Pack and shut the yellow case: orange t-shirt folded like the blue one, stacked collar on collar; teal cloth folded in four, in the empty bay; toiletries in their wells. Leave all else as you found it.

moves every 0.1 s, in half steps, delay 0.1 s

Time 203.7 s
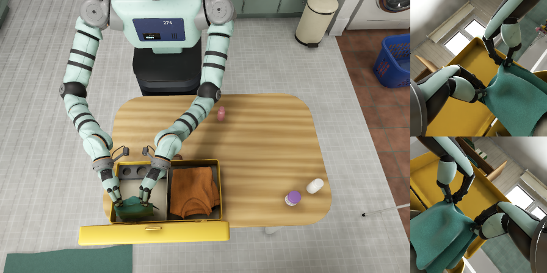C563 R432712298521574436529432432000t516535603i518547605m508546605e375705403 L454712298483573434525568569000t514465603i518454606m504456604e504710406

R509500477 L507498476
R509500477498502499500 L507500476497500501500
R507502478496502499500 L506500480496500499500
R504504483 L506504487
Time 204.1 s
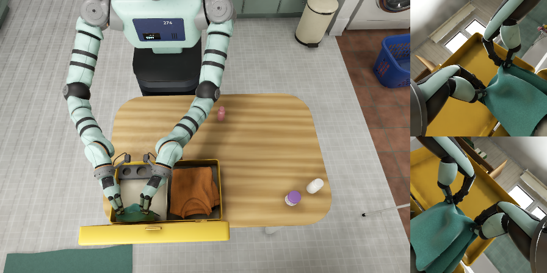C563 R434713292521572434528431433000t516535603i518547605m508546605e380703400 L455713292483572433525569568000t514465603i518454606m504456604e503705403

R502510494 L505510496500500500500
R499514504500500500500 L501512506502500501500
R502508516504500501500 L500510517504500501500
R503502524507500500500 L501504527507500500500
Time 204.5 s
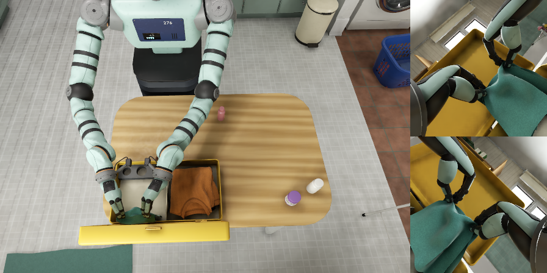C563 R434716291521572434528431433000t516535603i518547605m508546605e383703400 L455716291483572433525569568000t514465603i518454606m504456604e502703402

R500502529510500500500 L503500531510500500500
R499502530510500500500 L501500530509500501500
R501504530509500501500 L500504529507500500500
R501506527507500500500 L501506527507500500500
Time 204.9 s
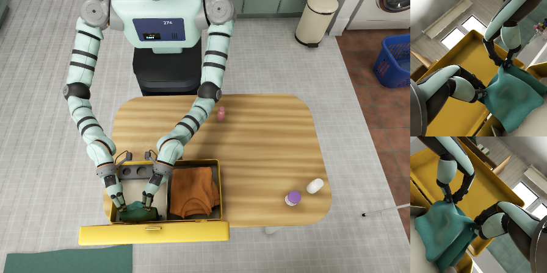C563 R434718297520577439528436429000t516535603i518547605m508546605e379705402 L455717298482577438525564572000t514465603i518454606m504456604e505708405

R502506526507498500500 L500506524507500500500
R500506524509498501500 L500508524507500500500
R500508524509500501500 L500508524509500501500e512506503
R501508523507500500500 L501508523509500501500e517502500
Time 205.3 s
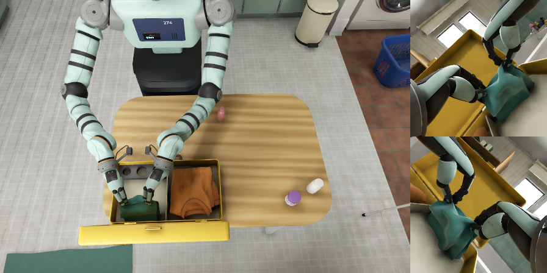C563 R434720303520581445529441425000t516535603i518547605m508546605e375707404 L455720303482580443525559577000t514465603i518454606m504456604e507713408

R502504516 L503504514
L501500506
hold
hold
hold
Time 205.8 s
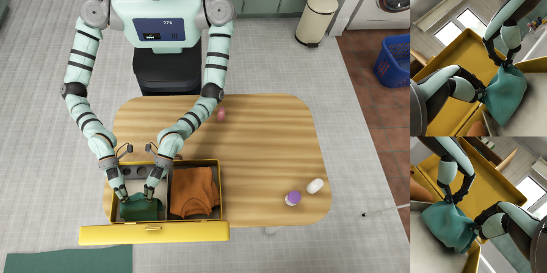C563 R434721304521582446529442424000t516535603i518547605m508546605e374707405 L455721305482582445524558578000t514465603i518454606m504456604e508714408

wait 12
Le512488489
Le533474479
R502496501 Le542464473
Le541460472
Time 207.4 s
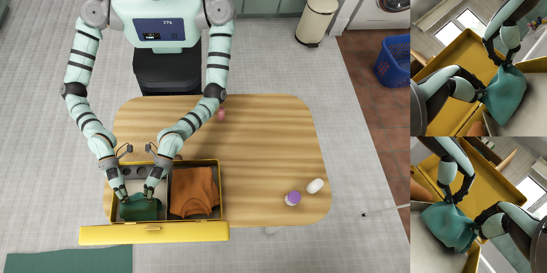C563 R434721304521582446529442424000t516535603i518547605m508546605e374707405 L455721305483582445524558578000t514465603i518454606m504456604e511712406

L501494503500502500500e536454471
Le531450473
Le525446474
L503498502e516456480
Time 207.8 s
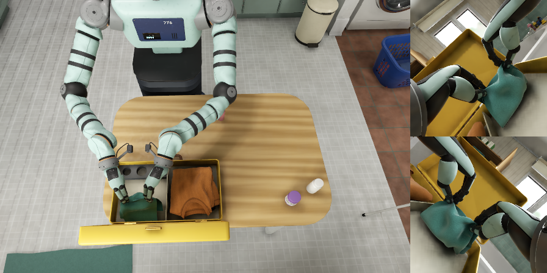C563 R434721304521582446529442424000t516535603i518547605m508546605e374707405 L454721305482581445525558578000t514465603i518454606m504456604e520703401

Le505476489
hold
hold
hold
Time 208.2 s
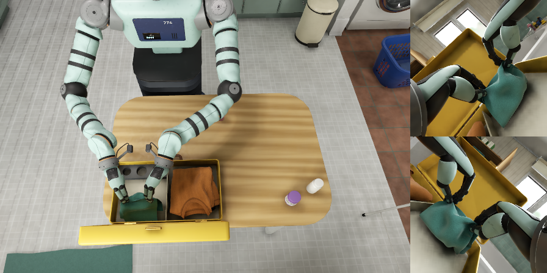C563 R434721304521582446529442424000t516535603i518547605m508546605e374707405 L455721305482582445525558578000t514465603i518454606m504456604e523697398

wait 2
R499502512504500501500 L501502513504500501500
R501510520507500500500 L500510522507500500500
R501512523507500500500 L501512523508500498500
R500512522509500501500 L501512520509500501500
